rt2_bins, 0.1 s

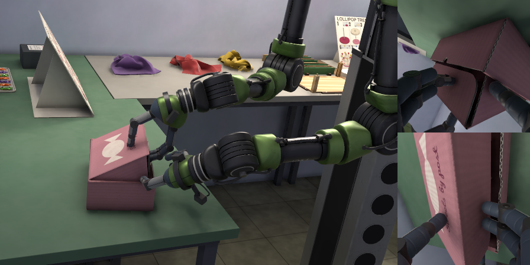R 512 37 126, 51 -1 -86, -86 0 -51, 43, tips 0 -30 145, 12 31 146, -12 30 147. L 477 109 102, 36 -83 -43, 79 52 -34, 65, tips 0 41 145, 12 -41 146, -12 -41 147. Base. Camera 640 1152 650, -21 -90 -38, -98 18 13

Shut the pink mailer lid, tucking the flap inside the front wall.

0 128 128 127 128 128 128 172 128 128 128 128 128 128 128 128 128 128 128 128 128 128 128 116 128 128 128 128 128 128 128 128 128 128 128 128
